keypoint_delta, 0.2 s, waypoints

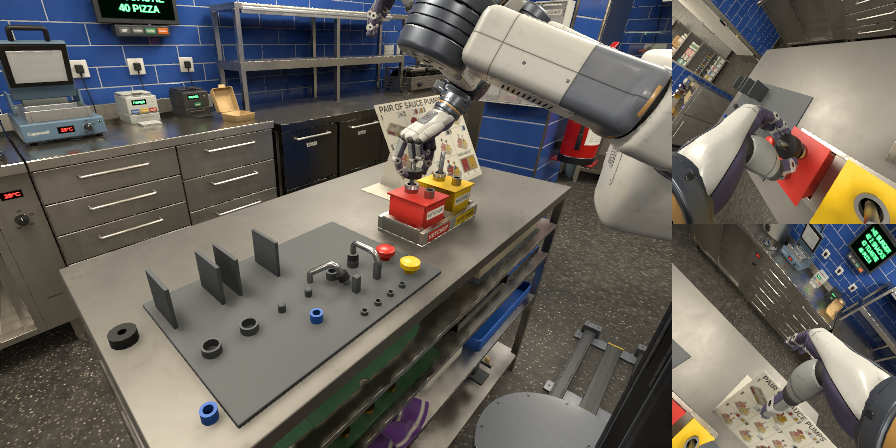R 136 -24 987, 0 100 0, -86 0 51, 96, tips 15 -12 123, 21 106 124, 4 106 125, -13 107 122, -28 104 102. L 179 263 798, 0 100 0, 97 0 25, 34, tips 15 -22 124, 24 -71 125, 6 -70 125, -10 -43 56, -22 -42 51. Base. Camera 421, 0 45 89, 100 0 0

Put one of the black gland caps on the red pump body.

L500506499485500496514500504t502481496i499511498m500508498r500501500l501500500
